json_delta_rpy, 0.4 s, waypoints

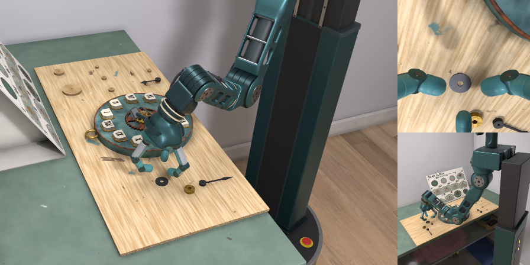R 535 50 43, 0 0 -100, -91 41 0, 42, tips 0 -30 136, 25 15 136, -25 14 136. Base. Camera 1219 749 889, -61 -53 -60, -70 71 9

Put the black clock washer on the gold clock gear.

{"arm": {"position": {"x": 3.9, "y": 7.6, "z": -16.7}, "rotation": {"roll": -0.2, "pitch": -0.5, "yaw": 0.7}, "grip": 0.29, "thumb": {"thumb_x": 0.0, "thumb_y": -0.3, "thumb_z": 0.1}, "index": {"index_x": 0.6, "index_y": -0.2, "index_z": 0.2}, "middle": {"middle_x": -0.9, "middle_y": -0.1, "middle_z": -0.1}}}
